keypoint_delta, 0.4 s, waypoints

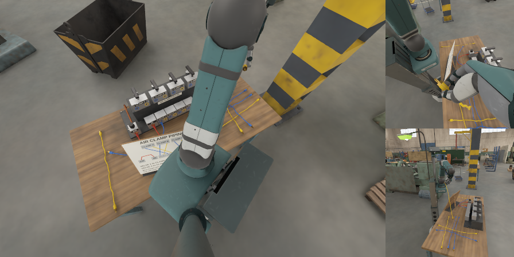R 195 377 460, 38 71 -59, -90 43 -7, 8, tips 14 34 124, 20 60 126, 4 54 125. Base. Head -51 63. Camera 1811, 0 89 45, 100 0 0

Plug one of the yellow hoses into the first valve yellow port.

R500500500493503499507496500t504524491i500483494m501492496 B500500500 E500500
